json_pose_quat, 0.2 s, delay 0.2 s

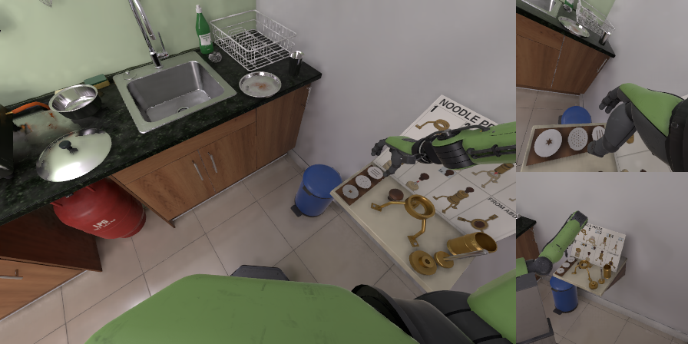R 511 -373 149, 0 0 -100, 99 12 0, 68, tips 15 5 124, 24 88 125, 6 89 125, -10 40 67. Base. Camera 119 5 664, 53 4 -84, 7 -100 0
{"arm": {"position": [0.511, -0.373, 0.149], "rotation": [0.002, -0.664, -0.748, 0.000], "gripper": 0.068, "thumb": [0.015, 0.005, 0.124], "index": [0.024, 0.088, 0.125], "middle": [0.006, 0.089, 0.125], "ring": [-0.010, 0.040, 0.067]}, "base": [0.000, 0.000, 0.000]}

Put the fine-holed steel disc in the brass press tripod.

{"arm": {"position": [0.512, -0.373, 0.104], "rotation": [0.000, -0.662, -0.749, -0.006], "gripper": 0.067, "middle": [0.006, 0.088, 0.125], "ring": [-0.010, 0.040, 0.066]}}
